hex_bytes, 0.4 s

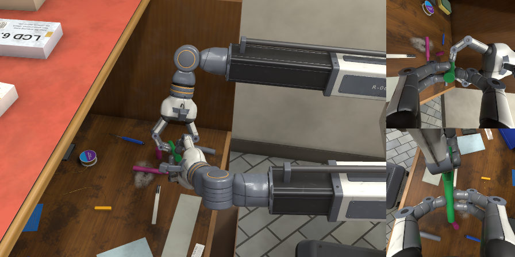R -59 819 776, -17 86 -49, -96 -25 -10, 9, tips 0 -14 129, 12 12 130, -12 12 130. L -47 791 738, -38 45 81, 22 -80 55, 7, tips 0 13 129, 12 -8 130, -12 -13 130. Camera 949, 0 69 73, 100 0 0

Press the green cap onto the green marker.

7B28017FE800800800FFF8008008008008008008008008008087F57B1800800800FFF800800800800800800800800800
